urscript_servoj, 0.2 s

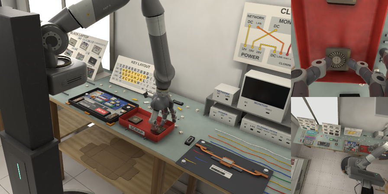R joints 39 53 0 113 -3 17 -43, 417 -298 50, 0 0 -100, 100 -3 0, 32, tips 0 -29 176, 30 94 177, 0 26 179, -30 95 176. Torso joints 909. Base. Camera -566 -876 768, 74 50 -45, 59 -81 6
servoj([0.6881, 0.9181, -0.0074, 1.9761, -0.0532, 0.2891, -0.7565])
rq_move(201)
set_thumb([0.000, -0.029, 0.176])
set_index([0.030, 0.094, 0.177])
set_middle([0.000, 0.026, 0.179])
set_ring([-0.030, 0.095, 0.176])
set_torso([0.909])
set_base([0.000, 0.000, 0.0000])

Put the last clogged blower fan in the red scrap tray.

servoj([0.6927, 0.9294, -0.0044, 1.9758, -0.0496, 0.2706, -0.7545])
rq_move(226)
set_thumb([0.000, 0.003, 0.162])
set_index([0.030, 0.097, 0.175])
set_middle([0.000, -0.020, 0.154])
set_ring([-0.030, 0.097, 0.175])
set_base([0.000, 0.000, 0.0001])
